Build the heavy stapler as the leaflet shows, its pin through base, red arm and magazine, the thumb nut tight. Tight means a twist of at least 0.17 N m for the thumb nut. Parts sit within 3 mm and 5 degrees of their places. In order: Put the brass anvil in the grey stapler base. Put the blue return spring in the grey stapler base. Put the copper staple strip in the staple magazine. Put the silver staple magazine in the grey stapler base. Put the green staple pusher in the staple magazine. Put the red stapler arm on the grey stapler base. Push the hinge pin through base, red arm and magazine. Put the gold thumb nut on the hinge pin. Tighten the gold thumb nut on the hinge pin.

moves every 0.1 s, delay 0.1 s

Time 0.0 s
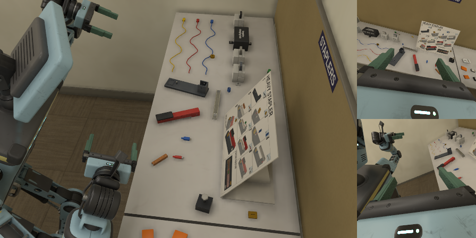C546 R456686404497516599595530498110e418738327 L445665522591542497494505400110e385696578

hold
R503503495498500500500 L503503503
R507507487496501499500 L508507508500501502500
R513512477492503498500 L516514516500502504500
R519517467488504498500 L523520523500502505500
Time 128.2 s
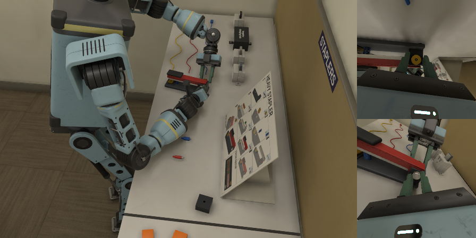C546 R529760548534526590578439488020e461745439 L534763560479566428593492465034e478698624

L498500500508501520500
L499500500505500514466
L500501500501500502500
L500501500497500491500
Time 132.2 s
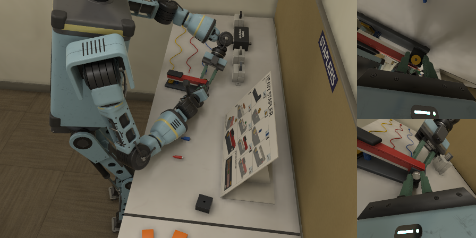C546 R529760548534526590579439488020e461745439 L533762560457565437590527466034e487697609

L500500500498500495500
L500500500496500490500
L501500500494500484500
L501500499492500478500
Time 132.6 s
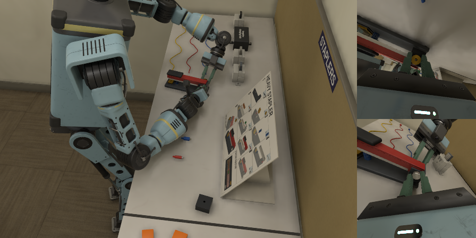C546 R529760548534526590579439488020e461745439 L533763560462566435592520466024e485697613

L502499499491500476500e477501532
L501499500491500476500
L501498500491501476500
L501499500491501476500
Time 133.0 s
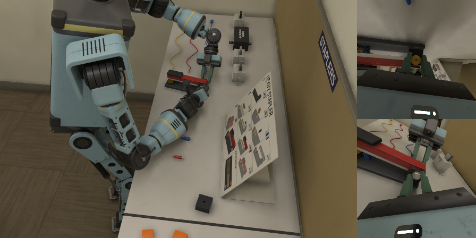C546 R529760548534526590579439488020e461745439 L534763559484566427593484466023e476698627

L501500500491501476500
L501500500491501476500
L500499500492500480500
L500499501495500485500
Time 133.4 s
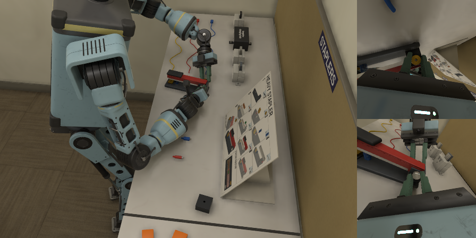C546 R529760548534526590579439488020e461745439 L534763559505557418581450470023e466703633

L500500501497500492500
hold
hold
L499501501500500499500
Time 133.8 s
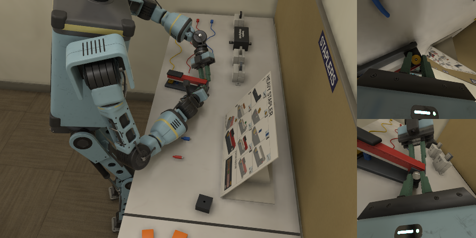C546 R529760548534526590579439488020e461745439 L535762559512552416574438473023e462706635

hold
R500500501499500497514 L499501501501500503510
R501500501496498490500 L499501502504500510500
R501500502492494477500 L499501502507500519500
R502500501486489463500 L500500500509500525500
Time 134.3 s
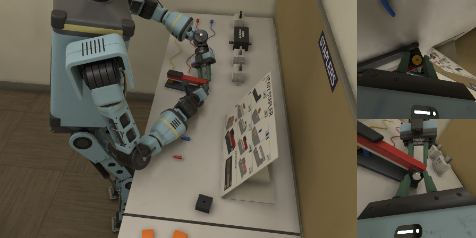C546 R529760548535526590571430493034e462745439 L534762560507557418580447470033e463705634

R501501501482487454500 L499501499511500528500
R500500501481486451500 L498500501511500529500
R499500501482486452500 L498500501511500529500
R500501499481486452500 L499500500511500529500
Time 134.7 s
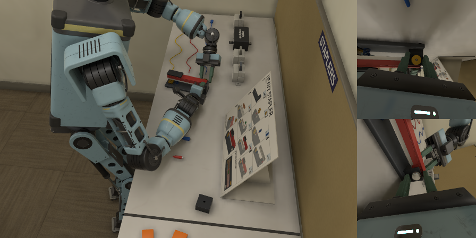C546 R529760549535526590510403524034e472740433 L533763560481566428593490466033e475698627

R501501499484488459500 L499500499509500525500
R500500500489491472500e508495497 L499500500507501520500
R499502499495496489465 L499500500503501509466
R499504499501501505500 L500499500499500495500
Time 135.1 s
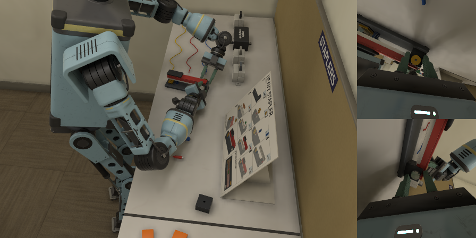C546 R529759549534525591456419539035e479736430 L533763560458565436591526466033e487696611

R499504499507506522500 L500501500494500484500
R497504501513510538500 L501500499491500475500
R497502502517513548500 L502499499489500470500
R499501502519514552500 L502498499489500468500
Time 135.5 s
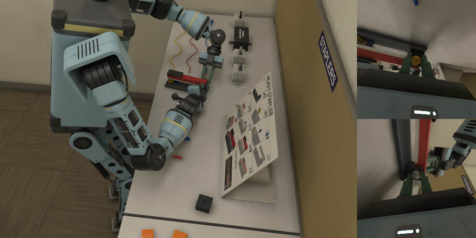C546 R529760548535526590494405529020e475738430 L534763560476567430594498466024e481697620

R499500502519514551500 L501498500489500469500
R500500501519515552500 L501498500488501469500
R500500501517513544500 L501499500490501473500
R500499501513509531500 L500499500492501477500
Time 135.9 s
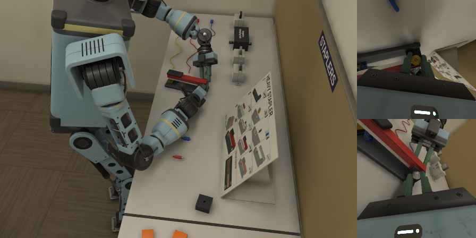C546 R529760548534527590564423499020e464744437 L534763559504559419583453470023e468702633

R501499501506504514514 L499499501496501488510
R501499501499500499500 L499500501501500502500
R500500501493495481500 L499501500505500515500
R500501500487490464500 L499501500508500524500
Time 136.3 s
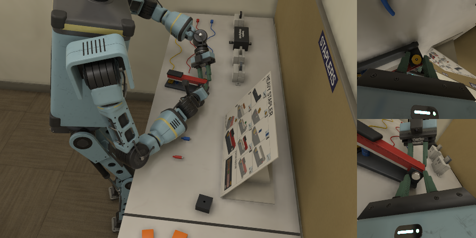C546 R529760549535526590571430493034e460745441 L534762560509556418579446471033e463705635

R501501500483487455500 L499501500511500528500
R500500500482486452500 L499501500511501530500
R500500500482486452500 L498501500511501530500
R501500500481487452500 L498501500511500530500
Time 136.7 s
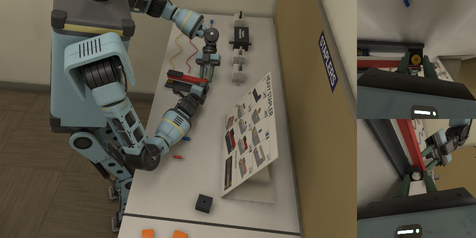C546 R529760549535525590510403523034e470741433 L534763560482566427593488466033e475698627

R500499500484489459500 L499500499510500527500
R499500500489492473500 L499500500508501521500
R500502499495496489465 L499500500504501509466
R500503499501501505500 L500500499499500495500
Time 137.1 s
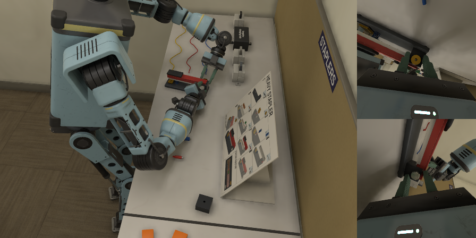C546 R529759549535525590457419539035e477737430 L533762560458565436591526467033e486696611

R500505499507506522500 L500501499494500484500
R498502502514510538500 L501501499490500475500
R498501501517513548500 L502500499489500470500
R499501501519514551500 L502498499489501468500
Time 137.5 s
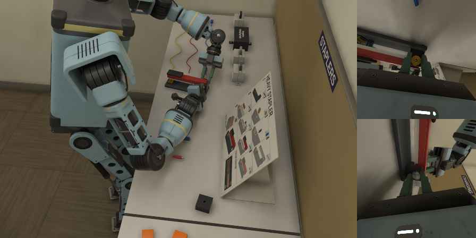C546 R529760548535526590494405529020e475738431 L534763560476567430594498466024e481697620

R500500501519514551500 L501497499488501468500
R500500501519515552500 L501498499488501469500
R500500501517513545500 L500499500490501473500
R500500501513509531500 L500499500492500478500
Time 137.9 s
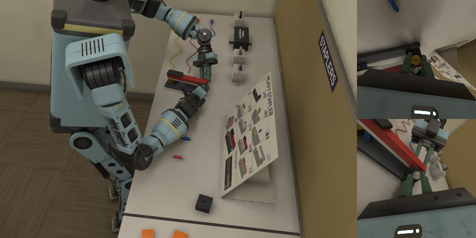C546 R529760548534527590563423499020e464744437 L534763559504559419583453470023e467702633

R501500501506505515514 L499499500496500489510
R501500501500500499500 L499500500501501502500
R501500501493495482500 L498501500505501514500
R501500500487490465500 L499501500509500524500
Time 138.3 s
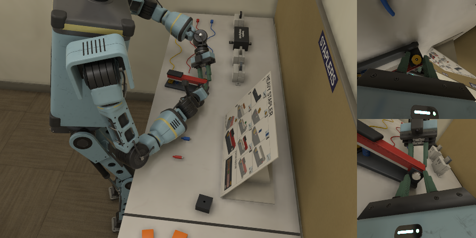C546 R529760549535526590571430493034e460745441 L534762560508556417579446471033e463705634

R501500500483487455500 L499501500511500529500
R500500500482486452500 L498501500511501530500
R500500500482486452500 L498501500511501530500
R500500500482487452500 L498501500511500530500
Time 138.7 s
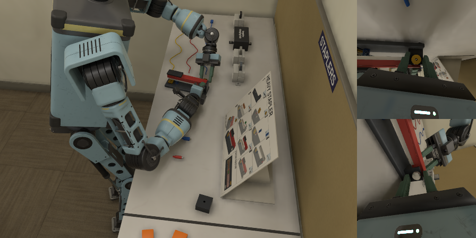C546 R529760549534526590510403524034e470741433 L534763560481566427593488466033e475698627

R500500500484489459500 L499500499510500526500
R500500499489492473500 L499500499507501520500
R500502499495496489465 L499500499503501510466
R500503499501501505500 L500500499498500496500
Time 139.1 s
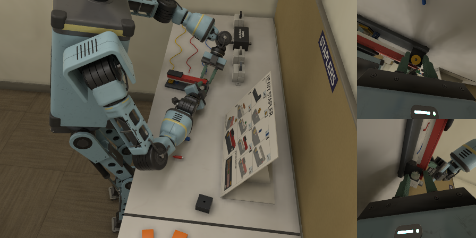C546 R529759549535525590457419539035e477737430 L533762560458565436591525467032e486696612

R500505499507506522500 L500501499494500483500
R499502502514511538500 L501501499491500474500e476499540
R499501502517513548500 L502499499489500470500
R499501502519514552500 L502498499488500468500
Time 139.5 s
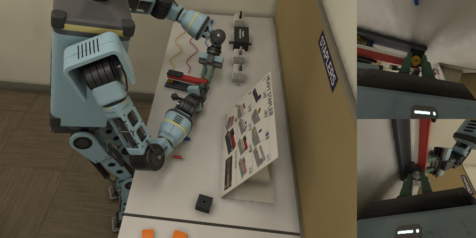C546 R529760548535525590494405529020e475738431 L534763560476567430594499466024e481696620

R500500501519514552500 L501498499488501468500
R500500501520515552500 L501498499488501469500
R500500502517513544500 L500498500490501473500
R500500502512509532500 L500499500492500477500
